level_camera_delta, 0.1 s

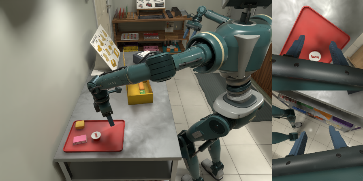R 368 514 1370, -45 83 -34, -59 2 81, 55. L -147 633 653, 15 99 4, 33 -1 -94, 62. Base. Camera 1533, -2 58 81, 100 4 0

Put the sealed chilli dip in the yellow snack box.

R500500500 L451509476501518499507 B500500500
